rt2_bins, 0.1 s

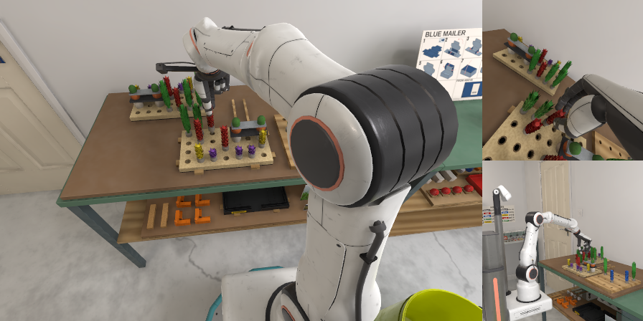R 664 195 163, 0 0 -100, 100 1 0, 17, tips 21 47 177, 34 85 179, 9 86 178, -15 61 79, -31 60 73. Base. Camera 18 149 629, 65 -7 -76, -10 -100 0

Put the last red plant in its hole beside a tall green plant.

0 129 127 125 128 128 128 250 128 128 128 128 128 128 128 128 128 128 128 128 128 128 128 128 128 128
